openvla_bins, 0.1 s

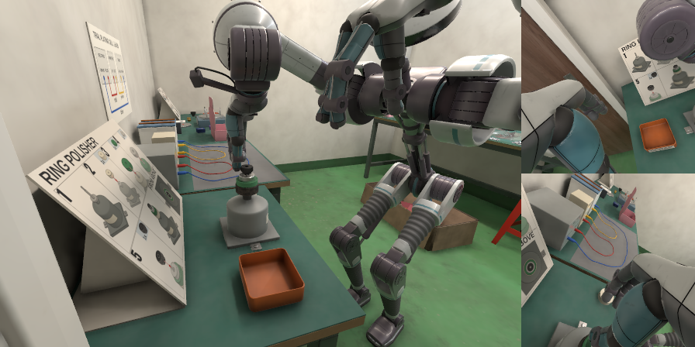R -53 -37 601, -1 93 37, -16 -37 92, 44, tips 29 26 153, 34 91 155, 9 91 154. L 147 -92 341, 0 93 37, 85 -19 49, 119, tips 22 14 152, 30 -130 154, 6 -130 154. Camera 373, 1 -93 -37

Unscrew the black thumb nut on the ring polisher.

130 128 126 129 135 130 121 126 127 128 128 128 128 128 128 128 128 128 128 128 128 128 255 128 128 128 128 128 128 128 128 128
